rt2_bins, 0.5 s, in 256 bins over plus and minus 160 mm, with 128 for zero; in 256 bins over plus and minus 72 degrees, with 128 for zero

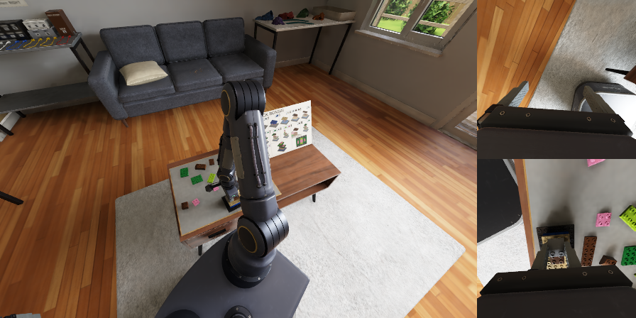R 300 -303 503, 0 0 -100, 94 -35 0, 30. L 421 437 597, 0 0 -100, 0 -100 0, 110. Base. Head -49 50. Camera 23 -57 1244, 42 -48 -77, -75 -66 0

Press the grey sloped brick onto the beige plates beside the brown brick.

0 128 128 121 128 128 128 255 128 128 128 128 128 128 0 128 128 128 128 128
